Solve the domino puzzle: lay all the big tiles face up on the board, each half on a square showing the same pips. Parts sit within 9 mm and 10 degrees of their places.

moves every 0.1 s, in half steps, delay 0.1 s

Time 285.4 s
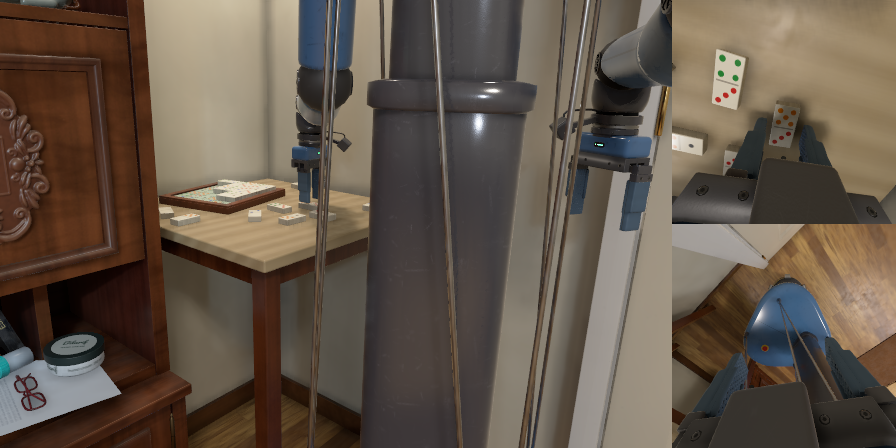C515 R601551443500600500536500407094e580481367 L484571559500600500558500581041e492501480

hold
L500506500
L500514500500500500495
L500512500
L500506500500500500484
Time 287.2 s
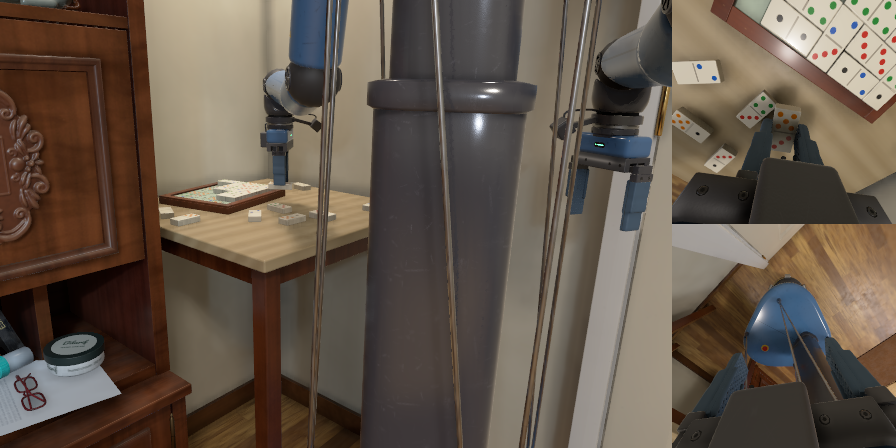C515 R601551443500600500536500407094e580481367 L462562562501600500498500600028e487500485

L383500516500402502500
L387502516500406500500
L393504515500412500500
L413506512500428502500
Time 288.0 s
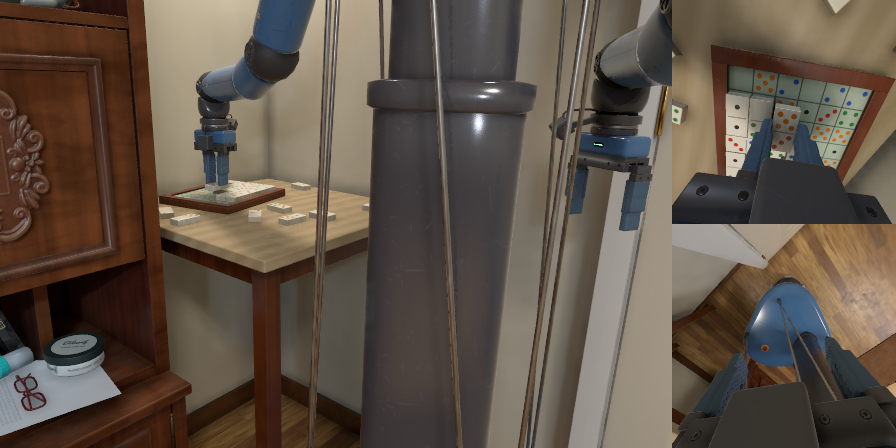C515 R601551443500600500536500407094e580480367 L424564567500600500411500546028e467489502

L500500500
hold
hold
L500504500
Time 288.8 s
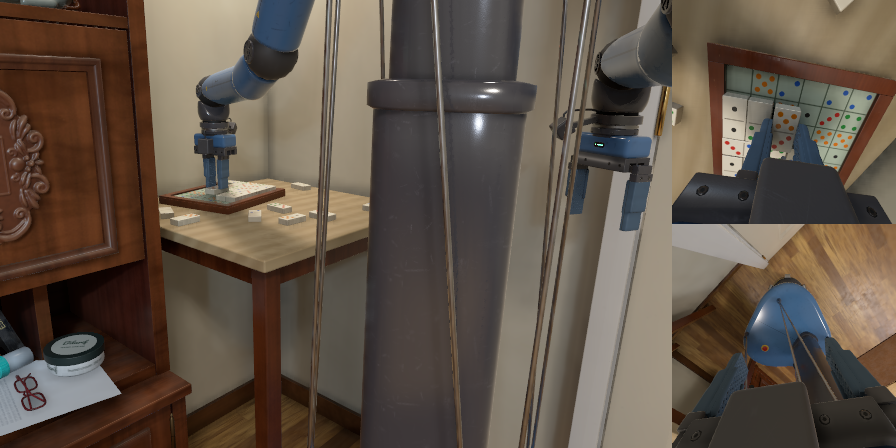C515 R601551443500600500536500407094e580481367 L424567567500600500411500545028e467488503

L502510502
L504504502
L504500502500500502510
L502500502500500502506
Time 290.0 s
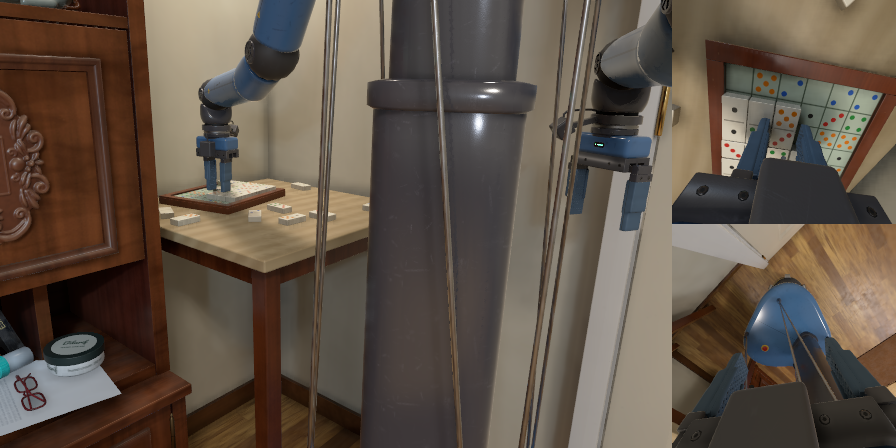C515 R601551443500600500536500407094e580481367 L425568568499600500411499546034e467489503

L533490484500526498507
L554494472500542500500
L576498463500558500500
L593500456500572500500
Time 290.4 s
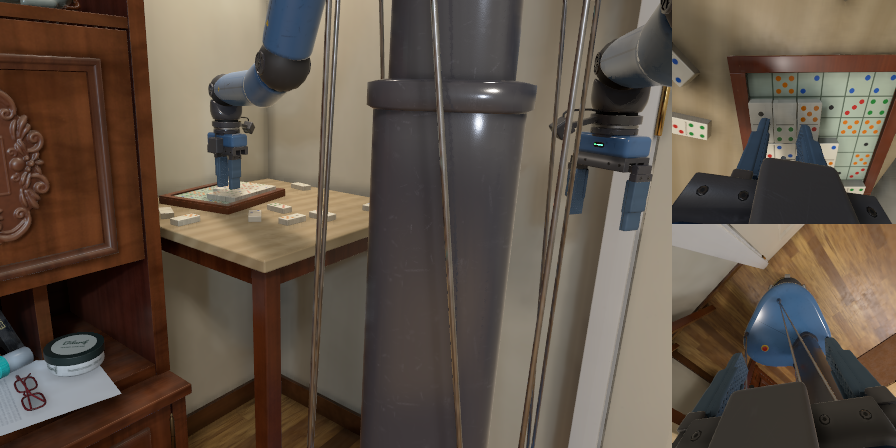C515 R601551443500600500536500407094e580481367 L434566563499600500425499566038e473493496

L603500451500580500500
L609500447500582500500
L611500447498584500500
L609502447498584498500
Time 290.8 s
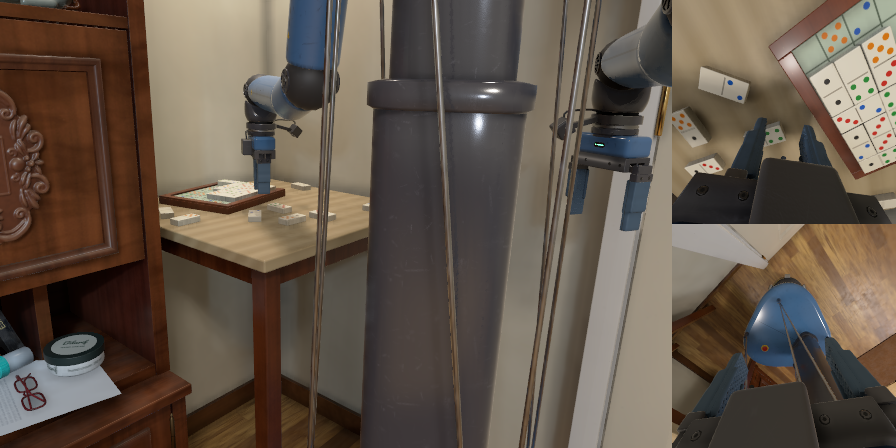C515 R601551443500600500536500407094e580481367 L457565552499600501477499597041e486501480

L607502447500584498500
L603504449500582498500
L597508453500576500500
L580516463500560500500
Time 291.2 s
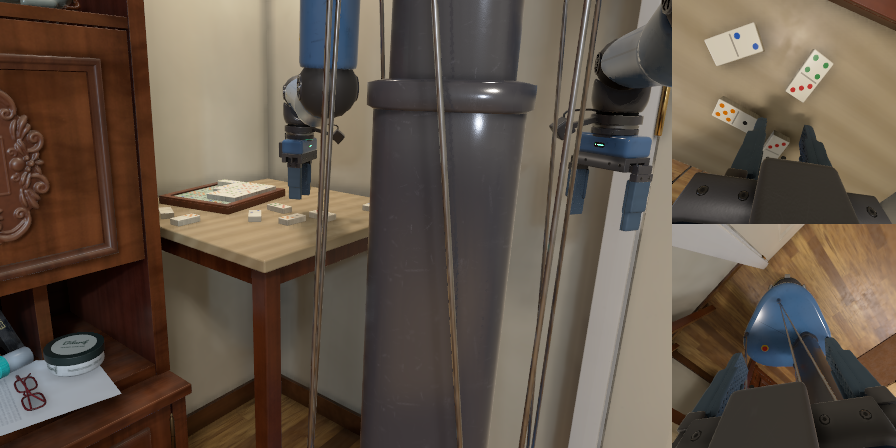C515 R601551443500600500536500407094e580481367 L480566541500600500539500592041e494503463

L556520474498544498500
L533522486498526498500
L514520495500510498500
L504514498
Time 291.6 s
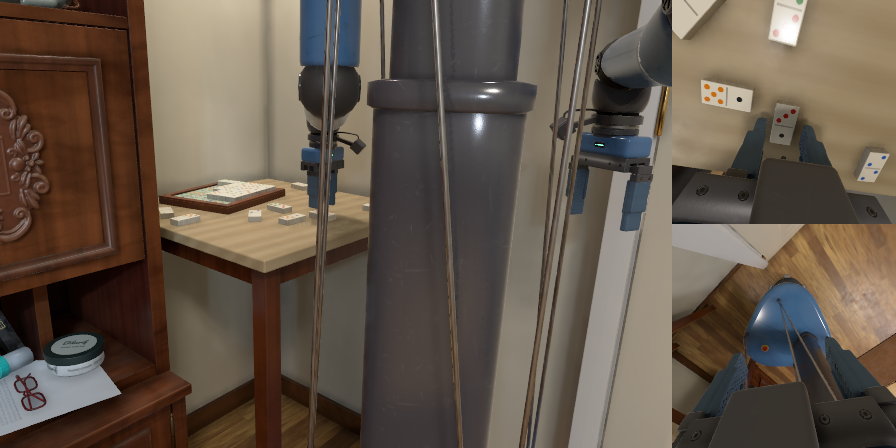C515 R601551443500600500536500407094e580481367 L491570536500600500564500577041e495503456

L500508500
hold
hold
hold
L500506500
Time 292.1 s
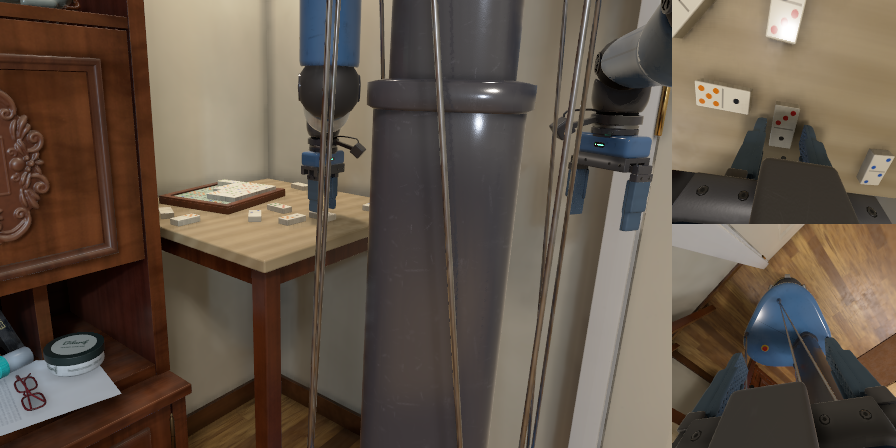C515 R601551443500600500536500407094e580480367 L491572536500600500564500577041e495503456

L500512500500500500495
L500512500
L500506500500500500483
hold
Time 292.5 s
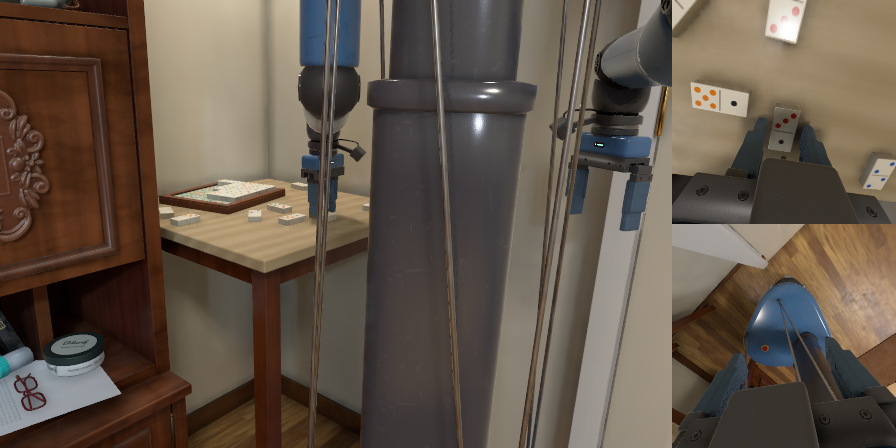C515 R601551443500600500536500407094e580481367 L491574536500600500564500577041e495503456

hold
hold
L500498500
L500486500500500500494
L498470500
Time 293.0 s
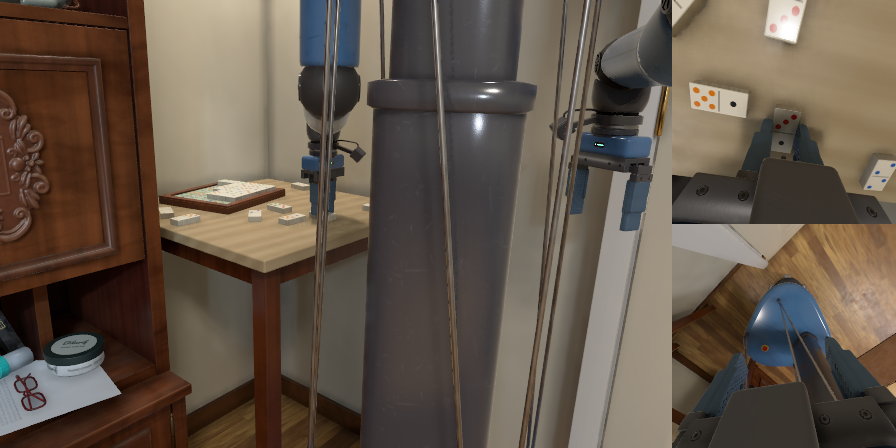C515 R601551443500600500536500407094e580481367 L491574536500600500564500577028e495503456

L489458509
L477452520500498500500
L462458535500496500500
L447466548500494500500
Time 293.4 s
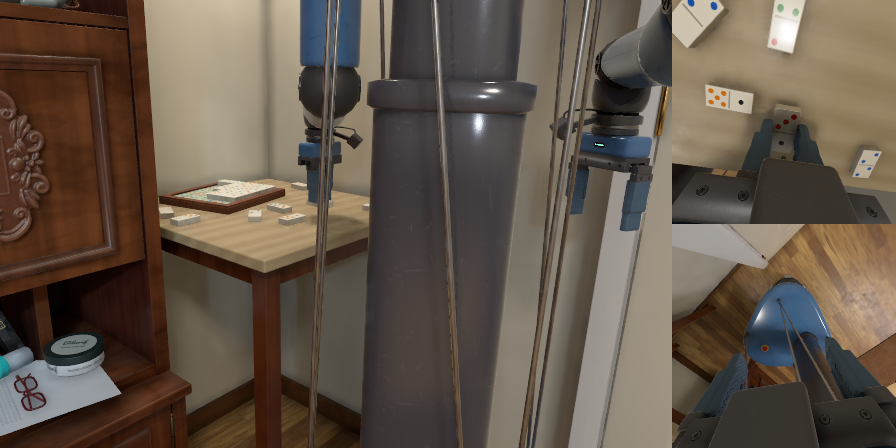C515 R601551443500600500536500407094e580481367 L489565538500600500563499577028e495503458

L434474559500494502500
L426476565500494502500
L424470567500494500500
L424464567500494500500
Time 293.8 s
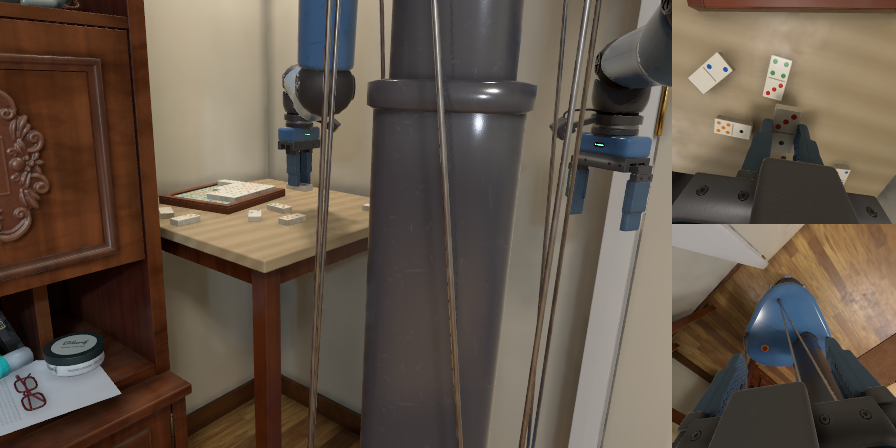C515 R601551443500600500536500407094e580481367 L475559550500600500560500580028e492503472

L424456567500494502500
L424450565500492502500
L424442567500492500500
L426436567500494500500
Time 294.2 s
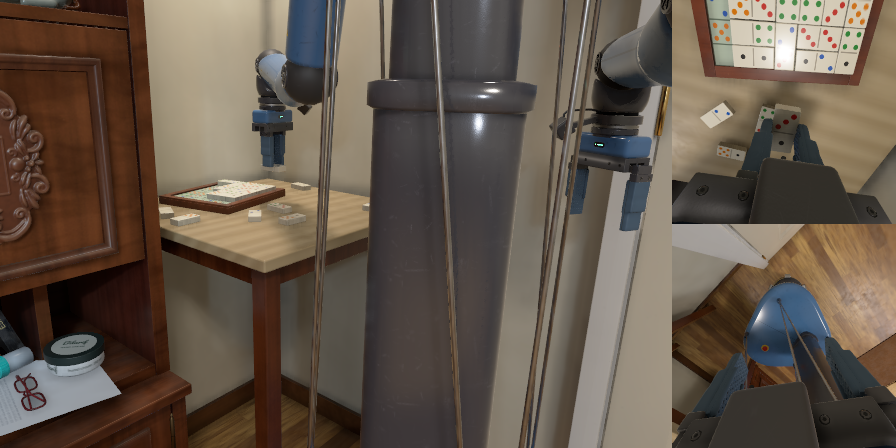C515 R601551443500600500536500407094e580480367 L458550565500600500556500583028e484498490

L426428567500494500500
L424422565500494502500
L424414565500494502500
L424406565500494500500
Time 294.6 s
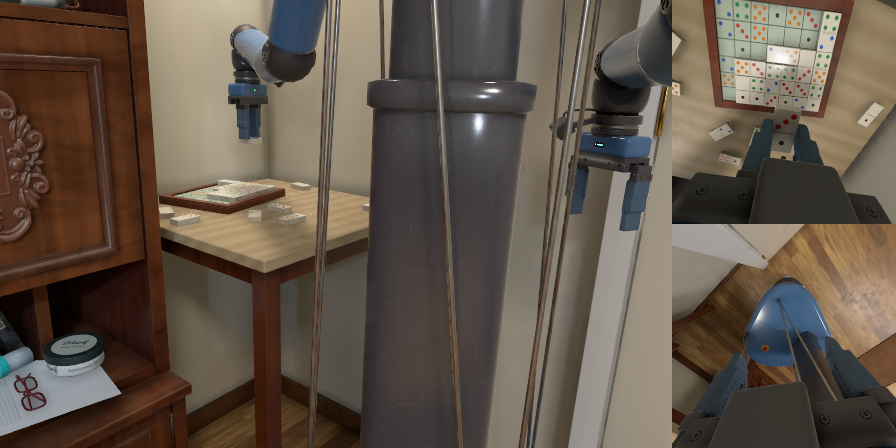C515 R601551443500600500536500407094e580480367 L441534580500600500552500586028e473488508

L426402565502494500500
L434406561502494500500
L447420548500494500500
L460438535
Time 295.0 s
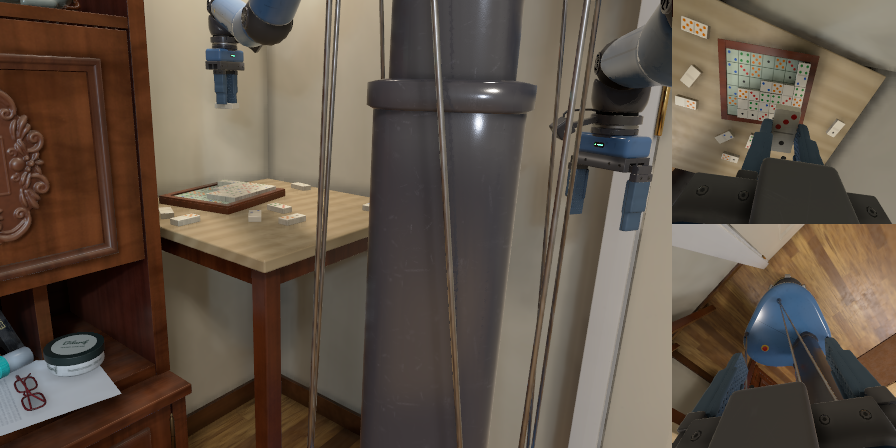C515 R601551443500600500536500407094e580480367 L425513594501600500547500588028e461469524

L477464520500498502500
L492484507
hold
L500498502
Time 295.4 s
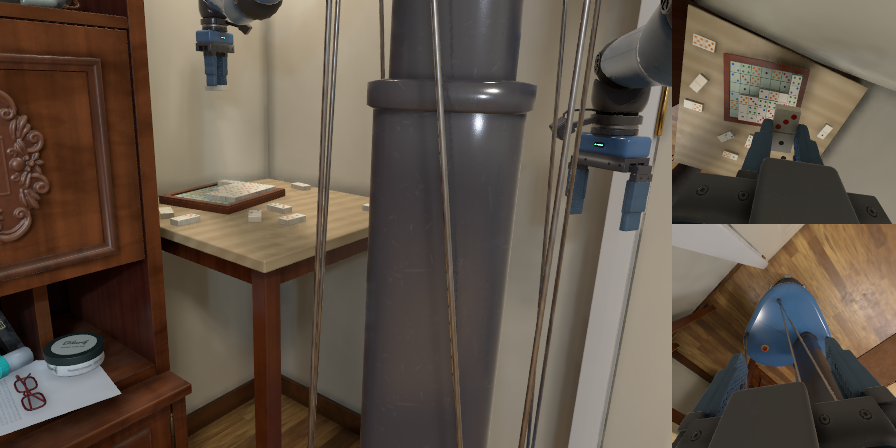C515 R601551443500600500536500407094e580481367 L419505599500600500546500589028e457459530

hold
L500500500
hold
R500504500 L500504498
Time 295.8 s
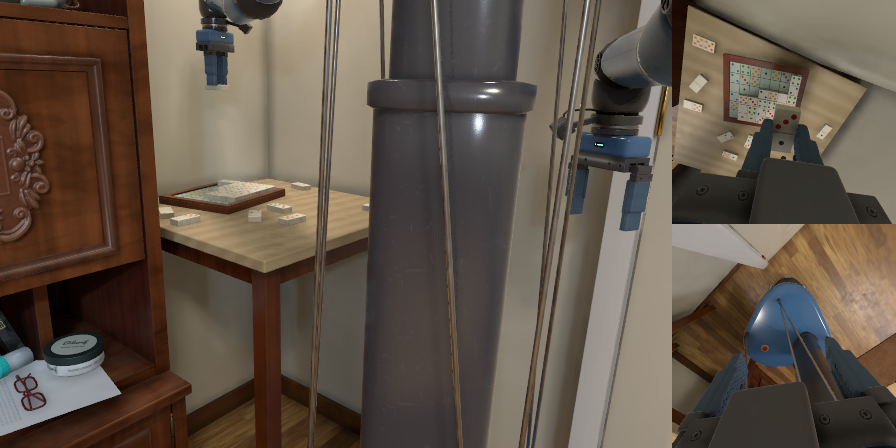C515 R601551443500600500536500407094e580481367 L419505599500600500546500589028e457459530

R500514500e500514500 L500512500e500516500
R500524500e500528500 L500524500e500528500
R500532500e500536500 L500532500e500536500
R500540500e500538500 L500540500e500540500
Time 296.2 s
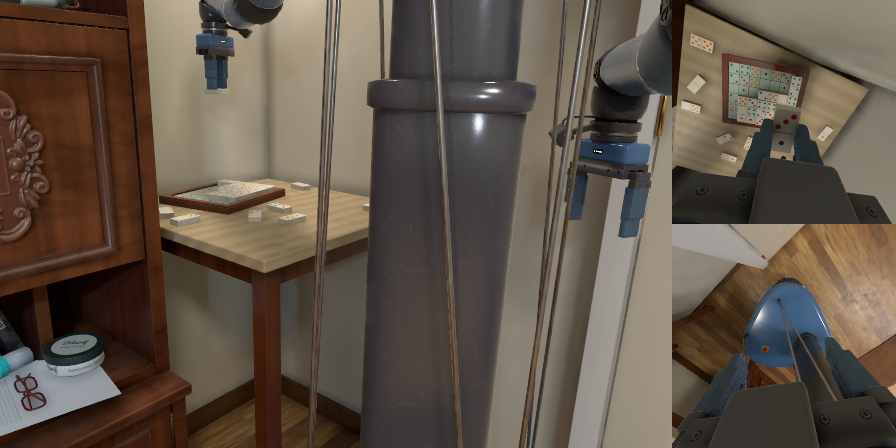C515 R601555443500600500536500407094e580484367 L419508599500600500546500589028e457462530

R500548500e500542500 L500548500e500544498
R500552500e500542502 L500552500e500544498
R500546498e500540500 L500546500e500542498
R500540498e498540500 L500540500e500542500
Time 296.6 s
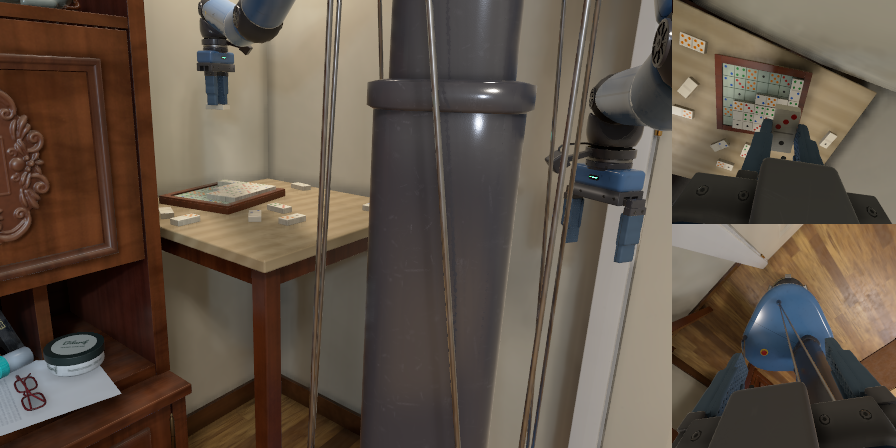C515 R601565443500600500536500407094e580493367 L419518599500600500546500589028e457471530

R500538500e500542500 L500538500e500542500
R500540500e500542500 L500538500e500542500
R500542500e500542500 L500540500e500542498
R500542500e500542500 L500542500e500542498
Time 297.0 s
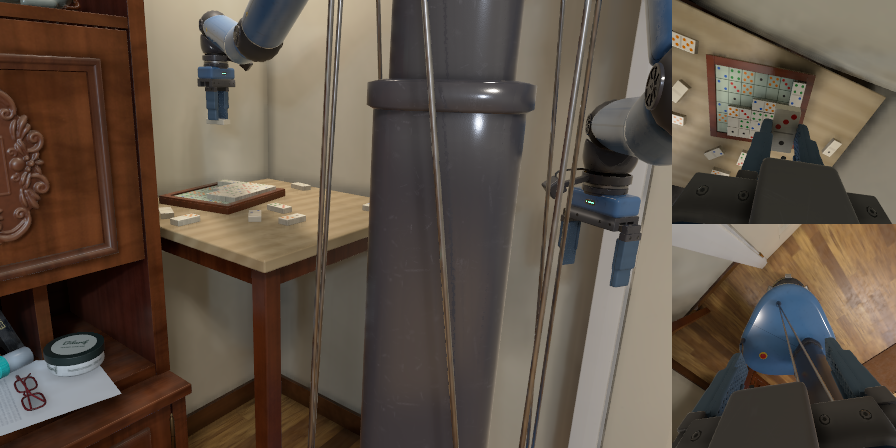C515 R601574443500600500536500407094e580502367 L419528599500600500546500589028e457481530

R500540500e500542500 L500540498e500542498
R500540500e500540500 L500538498e500542498
R500540500e500540500 L500540500e500540500
R500538500e498540500 L500538500e500540500
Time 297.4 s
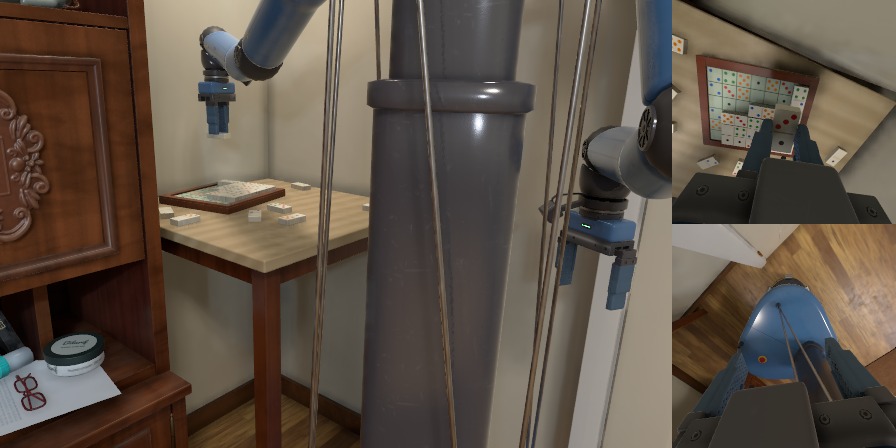C515 R601584443500600500536500407094e580511367 L419537599500600500546500589028e457490530

R500538500e498540500 L500538500e500542500
R500542500e500540500 L500542500e500542500
R500542498e500540500 L500540500e500542500
R500540500e500542500 L502538500e500542500
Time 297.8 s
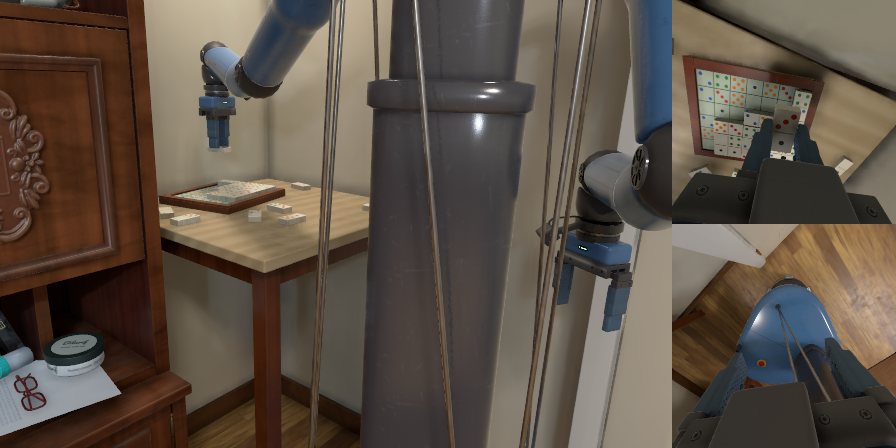C515 R601593443500600500536500407094e580521367 L419546599500600500546500589028e457499530

R500540500e500542500 L500540500e500542500
R500542500e500542500 L500542500e500542500
R500540500e498542500 L500540500e500542500
R500536500e498540500 L500534500e500542500
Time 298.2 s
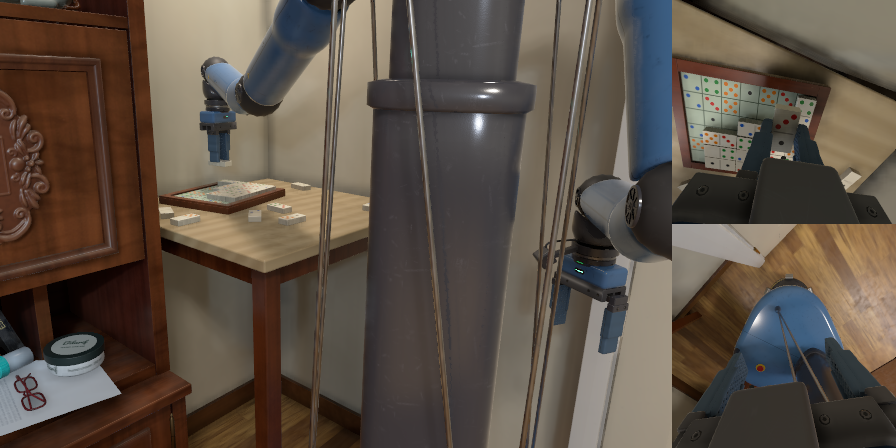C515 R601602443500600500536500407094e580530367 L419555599500600500546500589028e457508530

R500528500e500538498 L500526500e500538500
R500516498e500524498 L500516500e500524500
R500506500
hold
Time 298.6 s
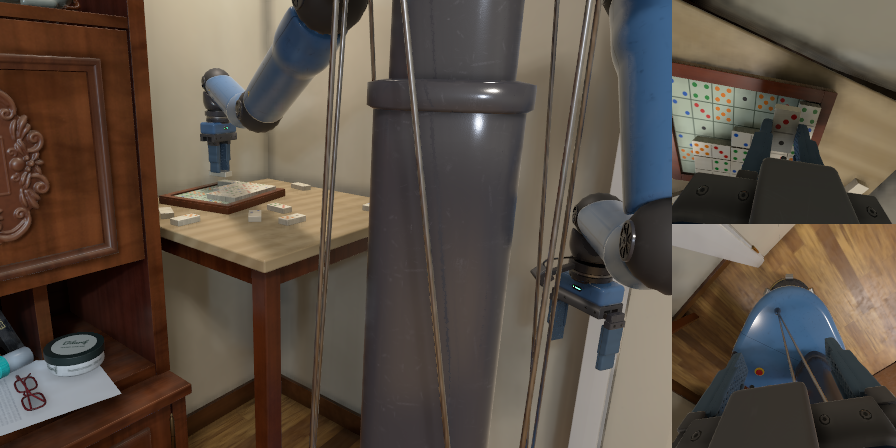C515 R601608443500600500536500407094e580538367 L419562599500600500546500589028e457516530

hold
hold
L500510498
L500518498
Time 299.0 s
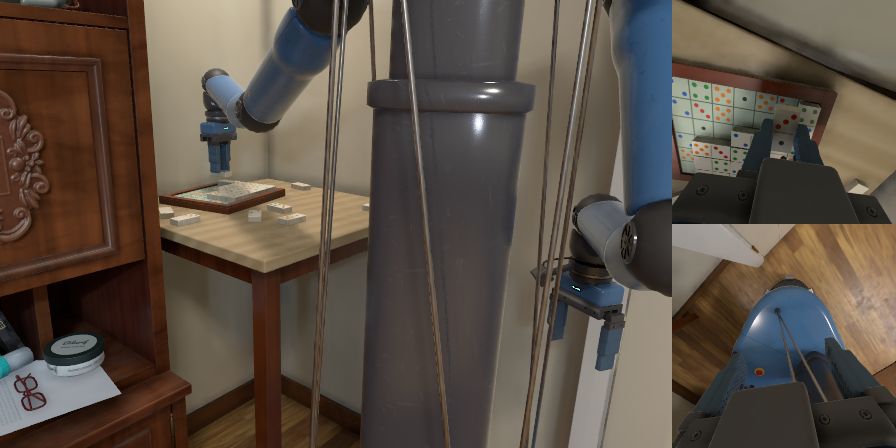C515 R601608443500600500536500407094e581538367 L419562599500600500546500589028e457516530

L500514500
L500506500
hold
hold
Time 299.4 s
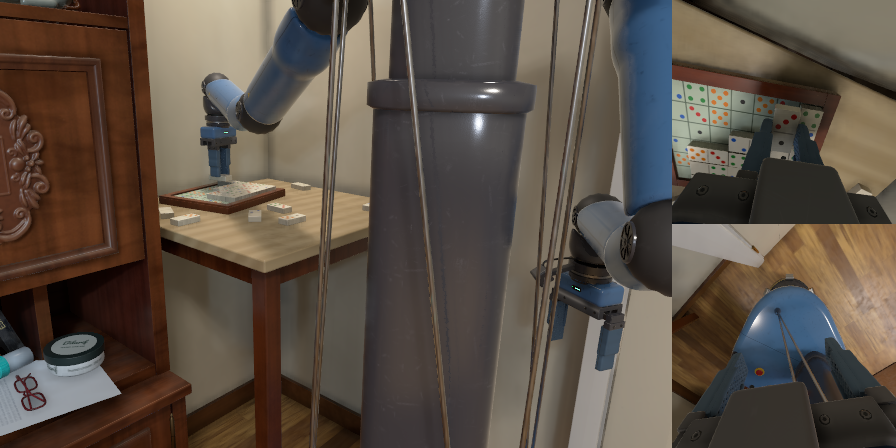C515 R601609443500600500536500407094e581538367 L419564599500600500546500589028e457517529

hold
L500504500
L500510500
L500514500
L500516500
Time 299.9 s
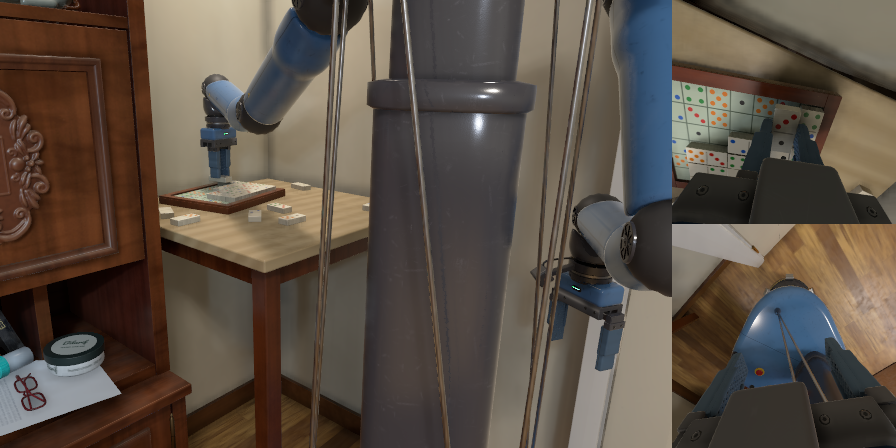C515 R601609443500600500536500407094e581538367 L419566599500600500546500589028e457517529

L502512500
L504508500
L506506502
L504506502500500500510
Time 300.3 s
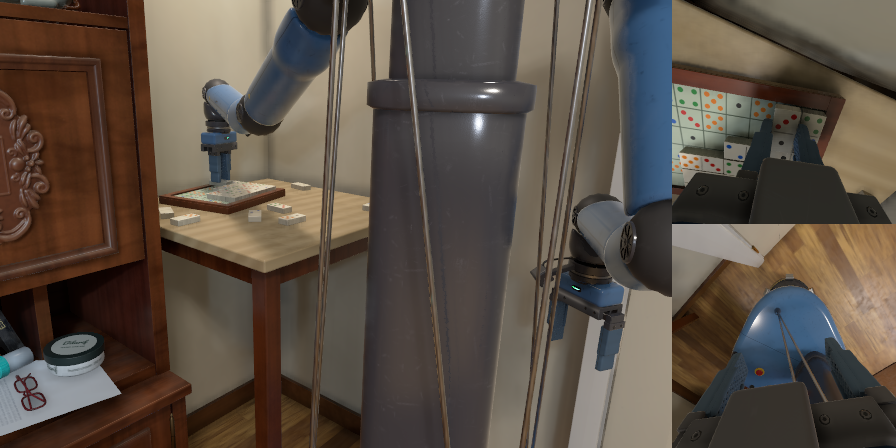C515 R601609443500600500536500407094e581538367 L420568599500600500546500589028e458517529

L502504500500500500506
L502500500
hold
hold
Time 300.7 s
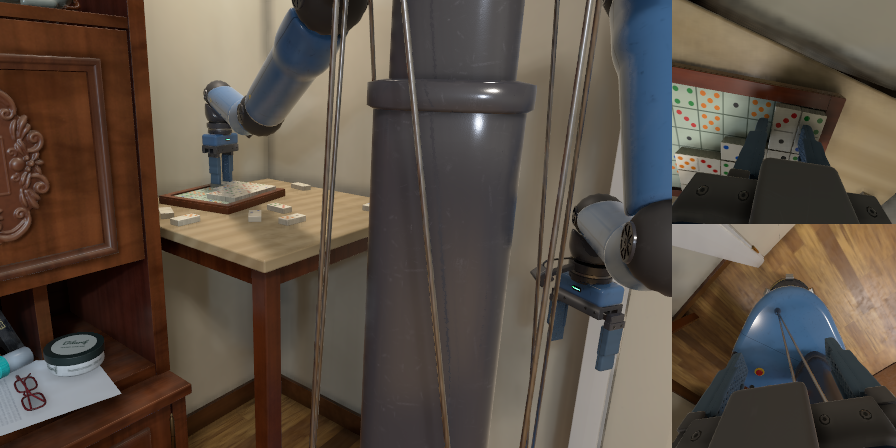C515 R601609443500600500536500407094e581538367 L420569599500600500546500589038e458518529

hold
hold
hold
L500498500
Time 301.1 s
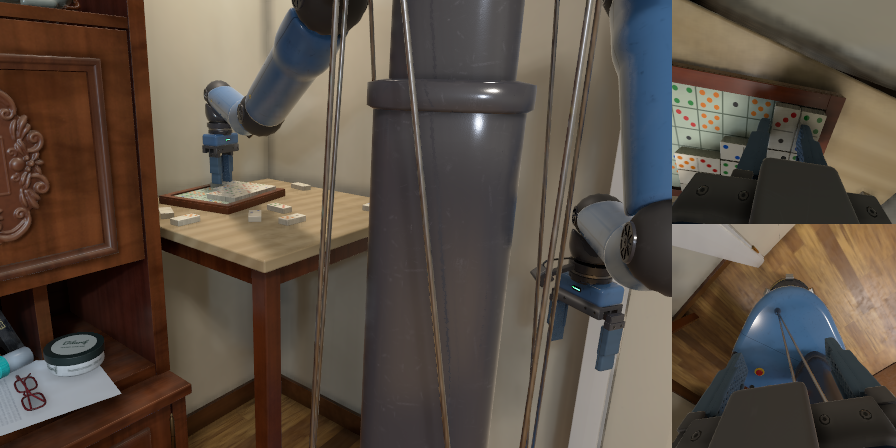C515 R601609443500600500536500407094e581538367 L420569599500600500546500589034e458518529

L500490500
L502482500
L514484505500502500500
L531490514500506500507
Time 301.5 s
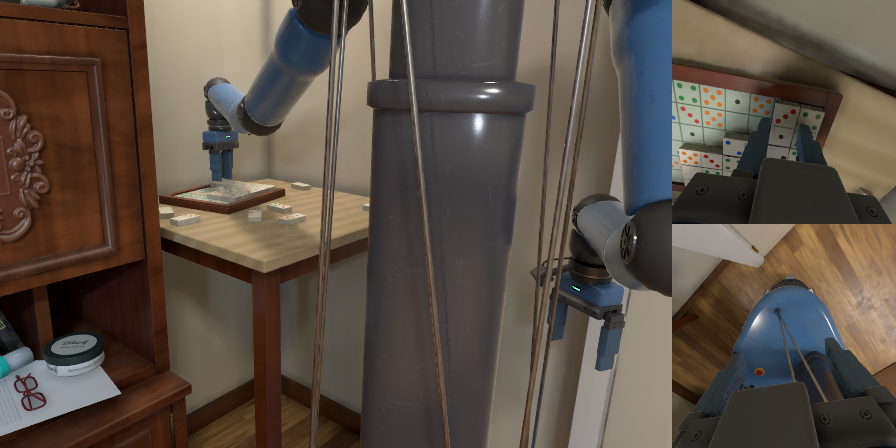C515 R601609443500600500536500407094e581538367 L421567600500600500546500589034e458518529

L554494522500510500500
L574496529500514500500
L593498536500518500500
L601500541500520500500
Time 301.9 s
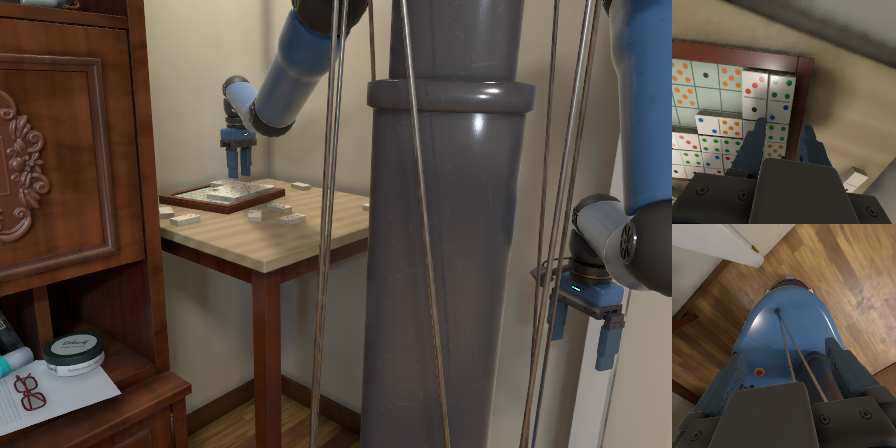C515 R601609443500600500536500407094e581538367 L434566605500600500554500584041e464518531

L605500541500520500500
L603498541500520500500
L601502541500520498500
L595508538502518498500
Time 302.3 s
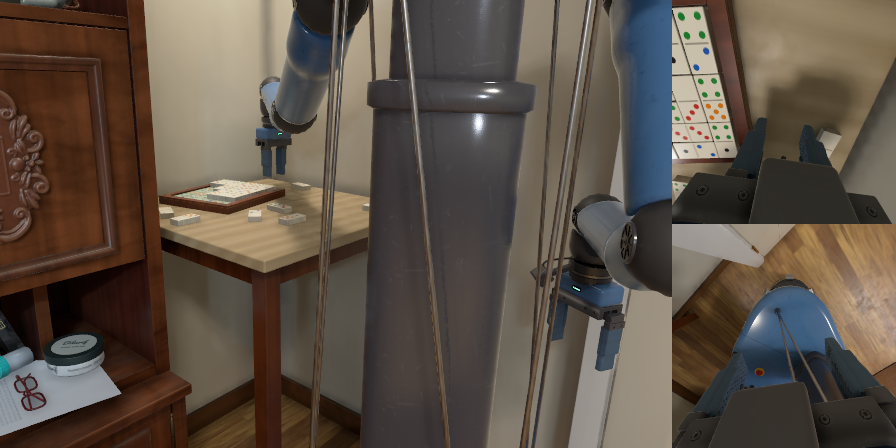C515 R601609443500600500536500407094e581538367 L457566614500600500566501575041e475517536

L576514531502514500500
L555518520500510500500
L531518512
L510518505500502500500
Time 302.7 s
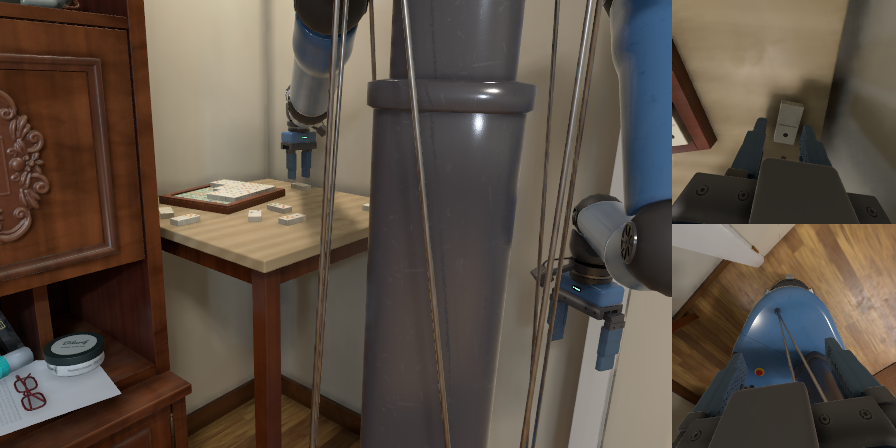C515 R601609443500600500536500407094e581538367 L473569620500600500573500568041e483512541

L502512502
L500506500
hold
hold
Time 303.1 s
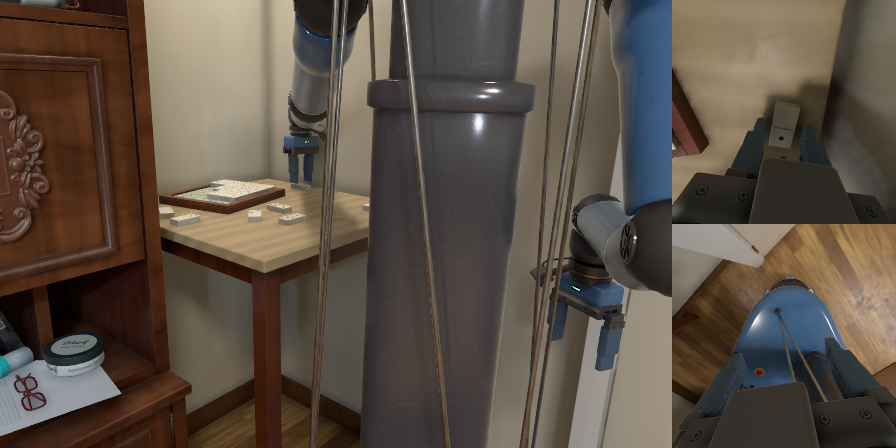C515 R601609443500600500536500407094e581538367 L473572621500600500573500568041e484511541

hold
hold
L500506500
L500512500500500498495
L500512500
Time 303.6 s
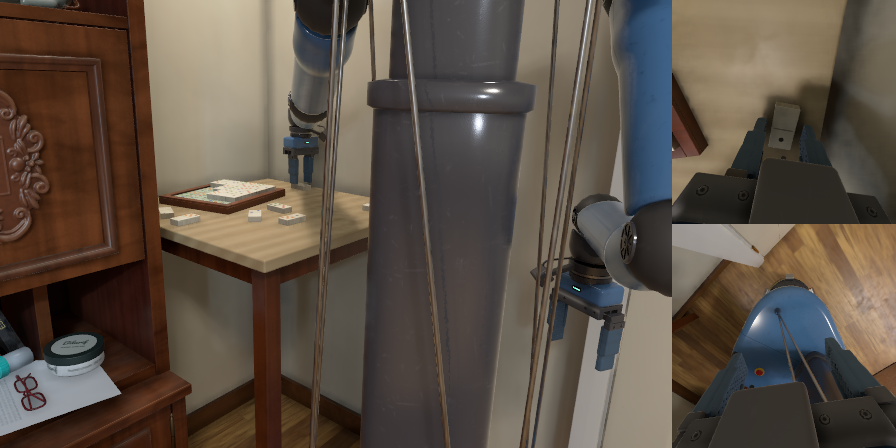C515 R601609443500600500536500407094e581538367 L473573621500600500573500568041e484511541

hold
L500502500
hold
L500500498500502500488
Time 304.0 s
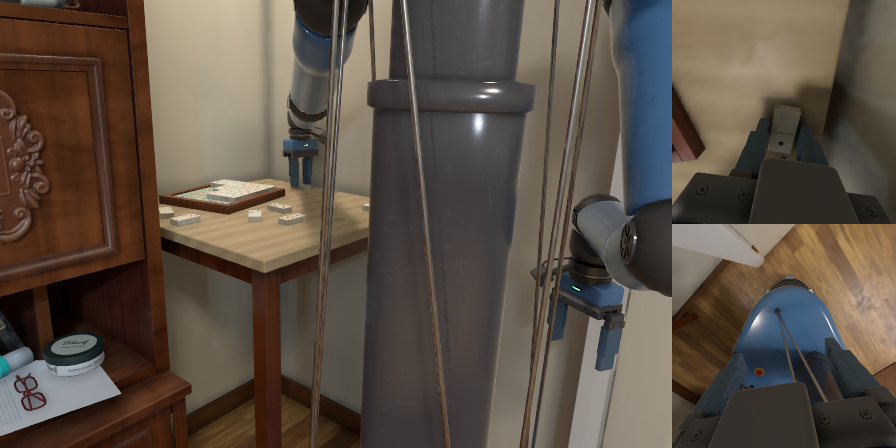C515 R601609443500600500536500407094e581538367 L473574621501600500573500568036e483511542

hold
hold
hold
L500500500500500502494
hold
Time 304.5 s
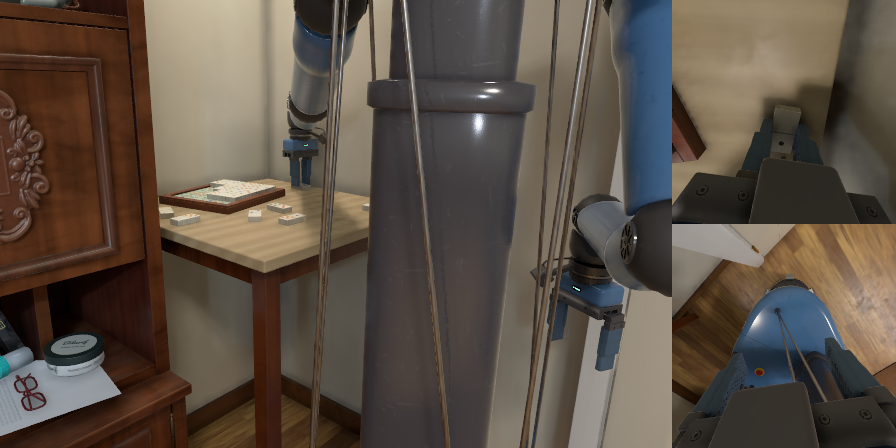C515 R601609443500600500536500407094e581538367 L473574620500600500574500567028e483511541

hold
R500496500 L500498500
R500486500e498488500 L500488500e500490498
R500474498e498472500 L500472500e500474500
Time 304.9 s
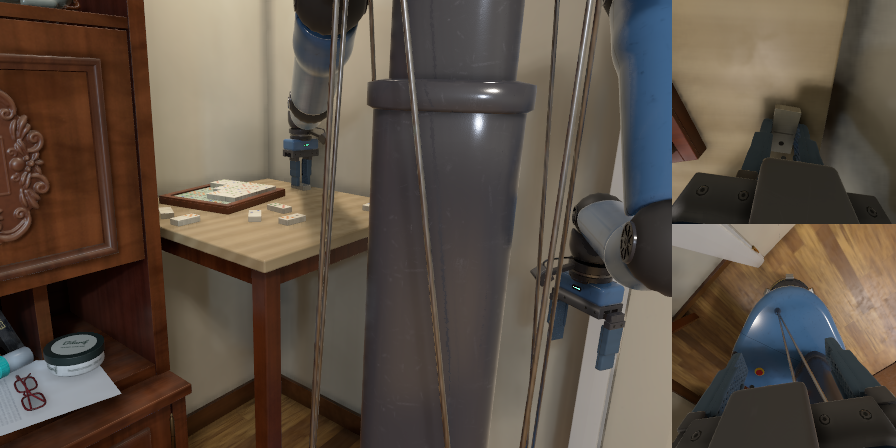C515 R601608443500600500536500407094e581538367 L473574620500600500574500567028e484511541

R500462498e498462500 L500458500e500462500
R500452500e498460500 L500450500e500462500
R500452500e500460500 L500450500e500462498
R500458500e500460500 L500458500e500462498
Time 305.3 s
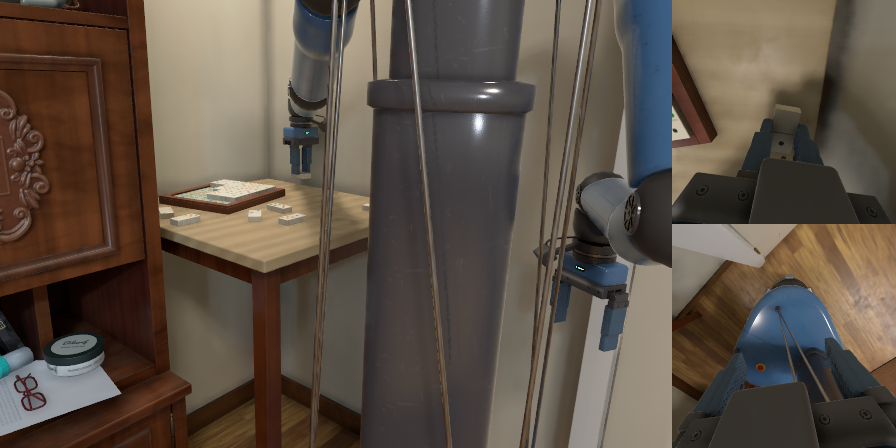C515 R601599443500600500536500407094e580530367 L473564621500600500574500567028e484504541

R500462500e500460500 L500462500e500462498
R500464500e500460500 L500464500e500462500
R500464500e500462500 L500462500e500462500
R500462500e500462500 L500460500e500464500
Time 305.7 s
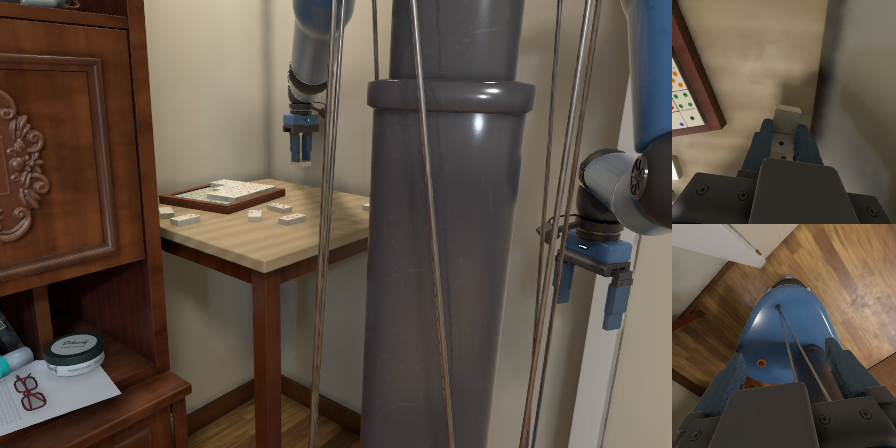C515 R601590443500600500536500407094e580522367 L473555621500600500574500567028e484496541

R500462500e500462500 L500462500e500464498
R500462500e500462500 L500462500e500464498
R500462500e500462500 L500462500e500464500
R500464500e498462500 L500464500e500464500
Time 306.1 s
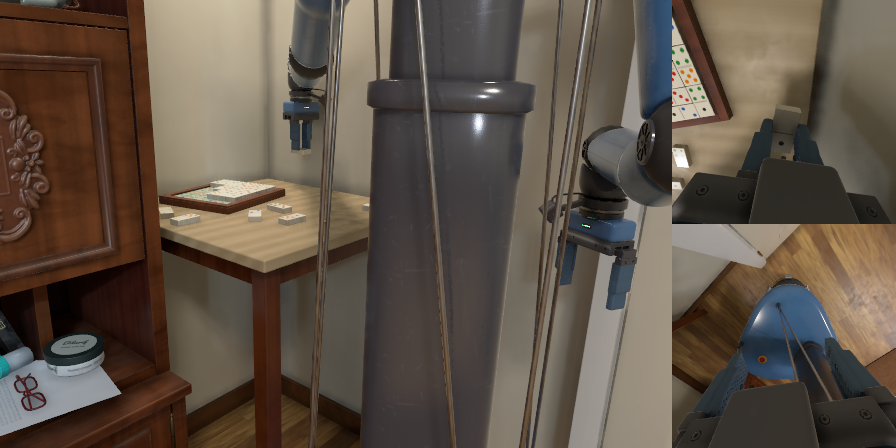C515 R601581443500600500536500407094e580513367 L473547621500600500574500567028e484487541

R500466500e498462500 L500466500e500464500
R500474500e500464502 L500472500e500462500
R500488500e500474502 L500486500e500474500
hold
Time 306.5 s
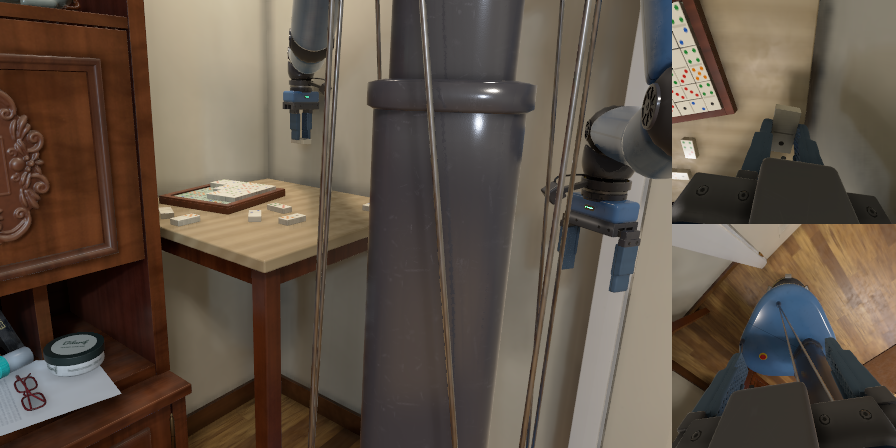C515 R601575443500600500536500407094e580505367 L473540621500600500574500567028e484479541

hold
L500498500
hold
hold
L491502491500504500500
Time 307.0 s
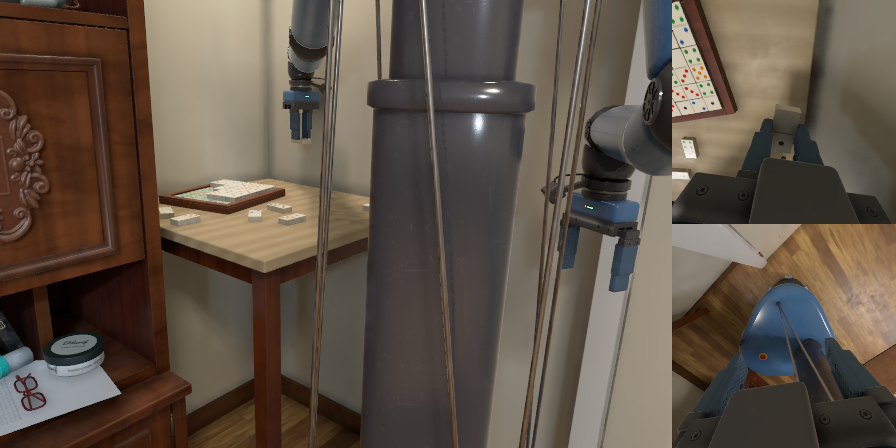C515 R601575443500600500536500407094e580504367 L473540621500600500574500567028e484478541

L479510479500512500500
L459524463500526498500
L440532448500538498500
L423538433500546500500
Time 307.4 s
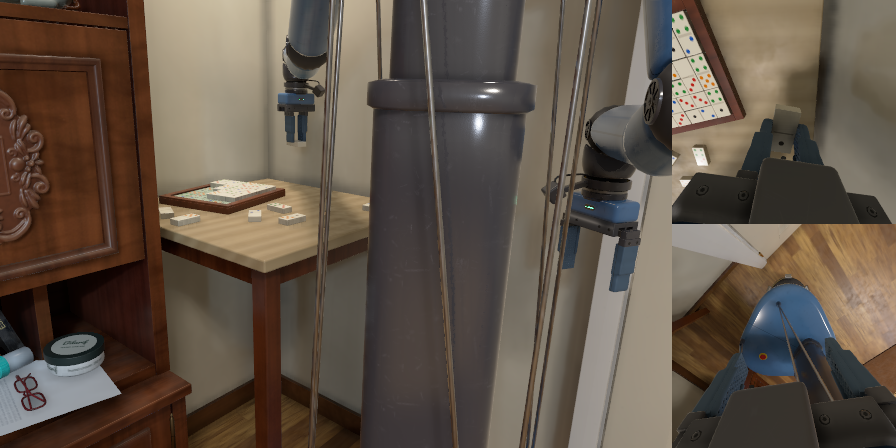C515 R601575443500600500536500407094e580504367 L469543616500600500581500559028e482484537

R500498498 L415542424500552500500
L410542418500556500500
L410538418500558502500
L410536420500556502500
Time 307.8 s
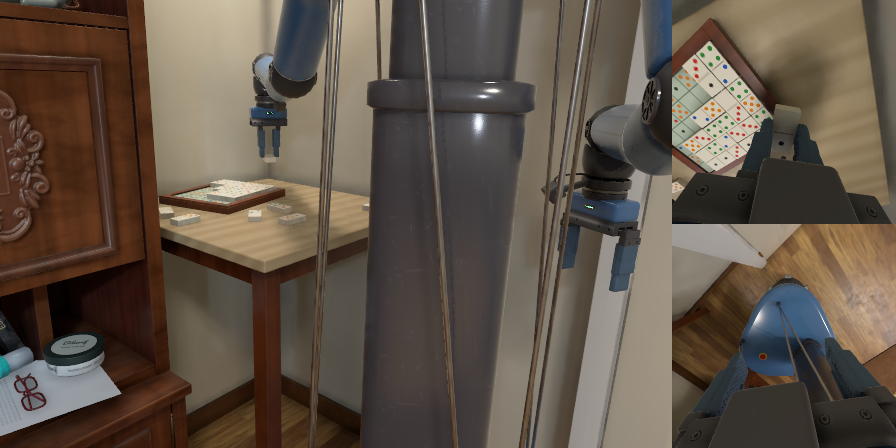C515 R601575443500600500536500407094e580504367 L450552600501600500597499524028e474499524

L410532420498556500500
L413528422498556500500
L415526426500554502500
L430524437500546502500
